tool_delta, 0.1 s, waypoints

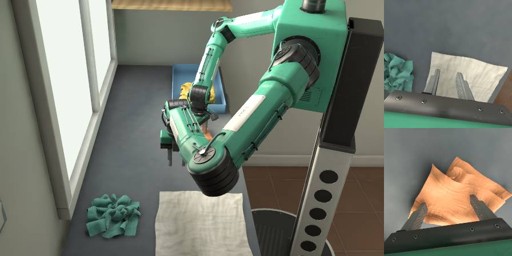R 59 987 1419, 0 100 1, -58 1 -81, 92. L -23 852 1065, 0 100 0, 100 0 4, 34. Base. Camera 1782, 2 55 83, 100 -3 0

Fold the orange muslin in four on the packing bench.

R500493502501500501508 L500500501 B500499500
